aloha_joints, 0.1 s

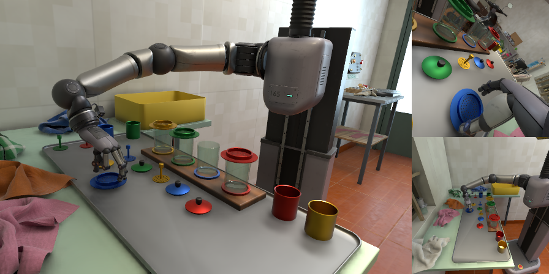R joints 90 42 67 49 -37 -79 -104, 550 -241 37, -1 0 -100, -15 99 0, 69, tips 12 -2 105, 19 80 105, 5 80 105, -8 34 55. Torso joints 753. Base. Camera 910 288 327, -78 -55 -30, -59 81 6
[1.566, 0.734, 1.167, 0.848, -0.638, -1.383, -1.815, 0.86, 0.012, -0.002, 0.105, 0.019, 0.080, 0.105, 0.005, 0.080, 0.105, -0.008, 0.034, 0.055, 0.753, 0.000, 0.000, 0.000]

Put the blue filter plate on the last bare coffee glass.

[1.545, 0.721, 1.165, 0.826, -0.634, -1.371, -1.834, 0.86, 0.012, -0.002, 0.105, 0.019, 0.080, 0.105, 0.005, 0.081, 0.105, -0.008, 0.034, 0.055, 0.753, 0.000, 0.000, 0.000]
